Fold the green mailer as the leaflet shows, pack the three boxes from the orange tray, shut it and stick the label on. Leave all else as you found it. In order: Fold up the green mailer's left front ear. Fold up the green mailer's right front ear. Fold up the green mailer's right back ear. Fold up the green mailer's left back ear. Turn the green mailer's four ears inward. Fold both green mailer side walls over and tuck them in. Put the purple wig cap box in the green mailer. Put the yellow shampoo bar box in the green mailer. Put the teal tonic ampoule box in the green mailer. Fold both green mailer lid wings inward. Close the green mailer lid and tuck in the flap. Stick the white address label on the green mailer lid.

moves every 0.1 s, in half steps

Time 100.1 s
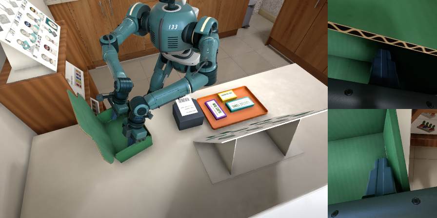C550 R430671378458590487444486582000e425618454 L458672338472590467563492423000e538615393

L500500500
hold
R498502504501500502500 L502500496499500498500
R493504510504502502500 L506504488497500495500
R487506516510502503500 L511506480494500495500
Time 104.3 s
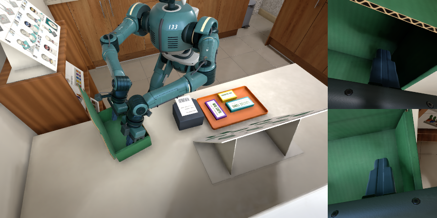C550 R433668375464592484445492583000e426617454 L457670340470592474563498422000e537615393

hold
hold
R494508512504504502500 L500508490497502495500
R489514523511506505500 L505514479491504491500
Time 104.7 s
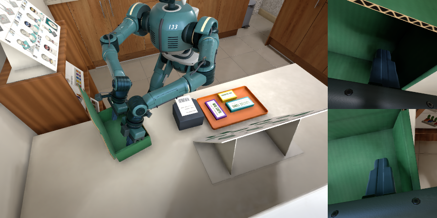C550 R432669377463592487446490584000e426617454 L457671339472592473562495422000e536615394

R482516527513504505500 L510516476490504490500
R487512524513500505500 L515512477489502491500
R499506513508492504500 L533506491494490495500
R514504500503482500500 L553504506498480497500
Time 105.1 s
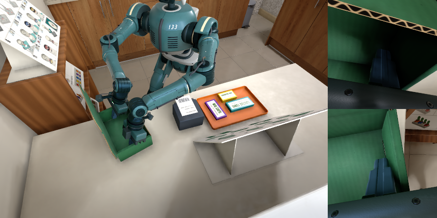C550 R431671380460591492444483581000e425618454 L461673337478592467564488424000e536615394

R518502494500476500500 L569502510499474498500
R519502492500474500500 L568502513500472500500e561476496
R520502493501474502500 L569500515500470500500e558476498
R521502495501474502500 L567500519499472498500e557486501
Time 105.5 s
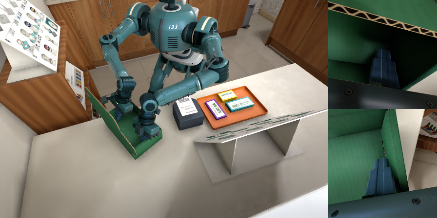C550 R436671378463591484429483569000e425617454 L474673341484591463577488437000e548611392

R521502495501474502500 L567500521500472497500
R518502494500474500500 L565500523500470497500
R519502496500474500500 L565500525502470499500
R518502497501476502500 L560500526502472499500
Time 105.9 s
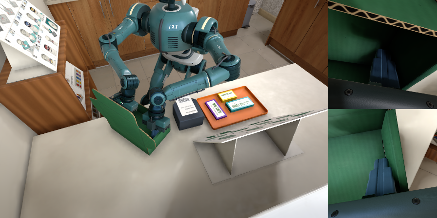C550 R442671377467591477417484554000e424617455 L486673347491592461587488453000e559609393

R509502499501486502500 L542500514500482497500
R502500499502496499500 L518500504502492499500
R511494492499500488500 L493492507509496506500
R525486487496500481500 L479484515516496513500
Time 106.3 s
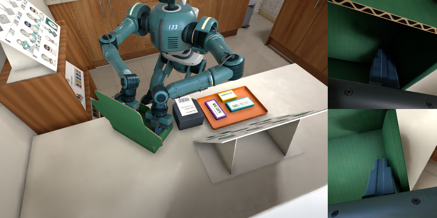C550 R445670375473593475415488551000e424617455 L487671350491593465590493457000e562609393

R525488490496500483500 L480488517513498511500
R509494496
R502500499 L498500501
hold
hold
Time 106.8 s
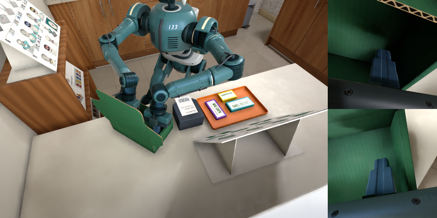C550 R447669374477594474414493551000e424617455 L485670351488594468591497458000e562609393

hold
R502500499
hold
L502500499
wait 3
R500494500 L500494500
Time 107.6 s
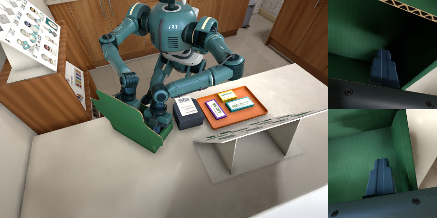C550 R447669374477594474414493551000e424617455 L486670351488594468591497458000e562609393

R500482500e500486500 L500482500e500480500
R500466500e500468500 L500466500e500462500
R500454500e500456500 L498454501e500452500
R500448500e500452500 L500448500e500452500
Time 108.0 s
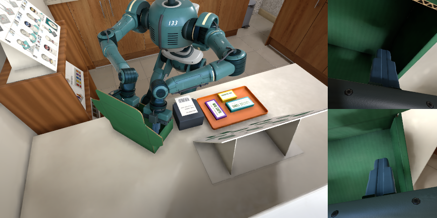C550 R447662374477594474414493551000e424611455 L486663351488594468591497458000e562602394

R500446500e500450500 L500446500e500452500
R500450500e500452500 L500450500e500454500
R500462500e500458500 L500462500e500458500
R500480500e500472500 L500480500e500470500
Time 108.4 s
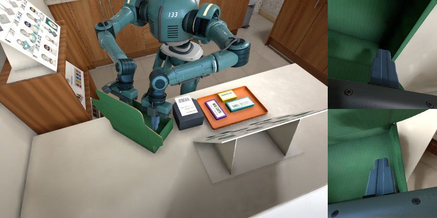C550 R447652374477594474414493551000e424601455 L486653351488594468591497458000e562592394

hold
hold
hold
hold
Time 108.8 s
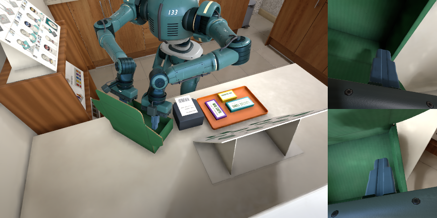C550 R447651374477594474414493551000e424599455 L486652351488594468591497458000e562591394

hold
R491470511499522488536 L532494534520498493540
R483442522498546477500 L563490568538494488540
R481428526499556471500 L577486580542490487540
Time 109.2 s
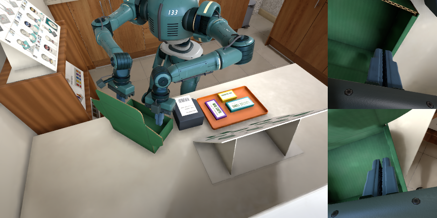C550 R445645376481595477424501564008e421597456 L492651358493598481591499459007e566590394

R483430524498554470500 L579488577538486488540
R480430524498554470500 L586492566526476491540
R480428524499554471500 L593494554514468495540e582498530
R482428523499554471500 L595496548506464498540
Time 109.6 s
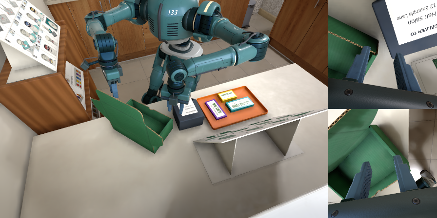C550 R441630382494598480457516589036e415591460 L510649372500600499597500475043e580590399

R482430523499554471500 L593498544503462500500
R480430524499556471500 L594498543502462499500
R481428521499556471500 L594500543502462499500
R481428521496554471500 L593504542500462500500
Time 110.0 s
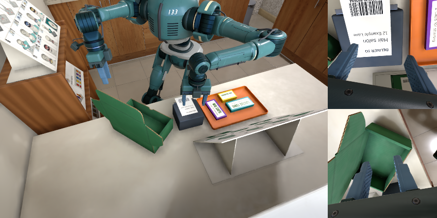C550 R437614387508597478500522598036e408587465 L530649382500600500600500503074e600593410

R477432516498554472500 L591508541500462500500
R467440494495552476500 L591514541502466499500
R456452465493548483500 L589524540502470499500
R444476432490538497500 L576546534502474499500
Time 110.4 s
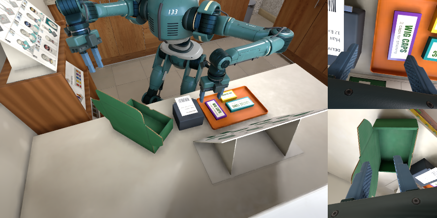C550 R430601386515594470541522589036e406582468 L550652390499600500596501528074e616601427

R443494416489526508500 L556562527502480499500
R462504439491514509500 L533546516
hold
L500500500499500498500
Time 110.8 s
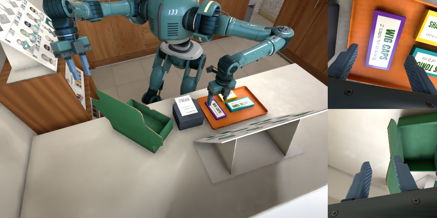C550 R422600374508593463551528582036e414579463 L558661394500600500593500537074e621604435

R497502500
R499502498
hold
L500504500
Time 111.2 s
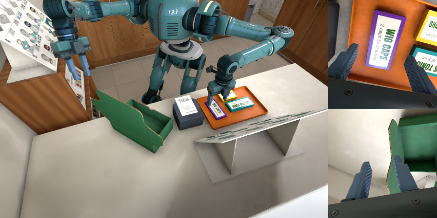C550 R422600374507593463550528582036e414579463 L558661394500600500593500537074e620604435

L502526496
L505550494
L504552495
L502542499
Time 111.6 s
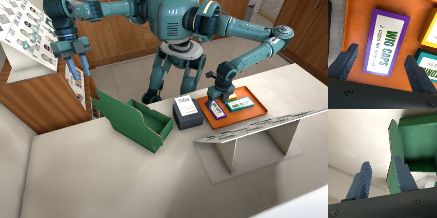C550 R422600374507593463550529582036e414579463 L558669393500600500593500537074e620603434

L500534500
L500532500
L500520500
hold
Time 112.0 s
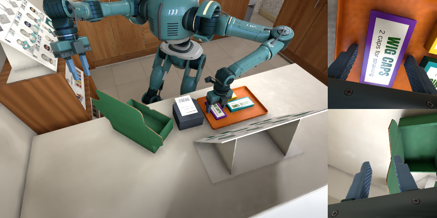C550 R422600374507593463550529582036e414579463 L558676393500600500593500537074e619603433

hold
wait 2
L500500500500500500479
hold
hold
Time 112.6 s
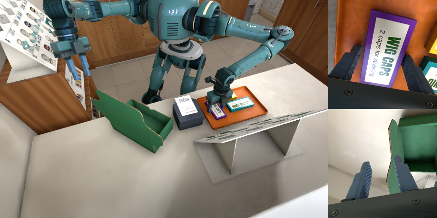C550 R422600374507593463550529582036e414579463 L558676393500600500593500537061e619603433

hold
hold
hold
L500500500500500500496
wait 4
L490444497500502500500e501504504
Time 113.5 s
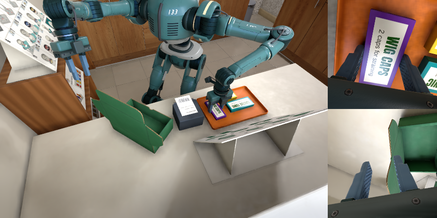C550 R422600374507593463550529582036e414579463 L558675393501600500593499537056e619603433

L476392490500508500500e497500492
L443388474500520500500
L411414460500530500500
L388440449502538499500
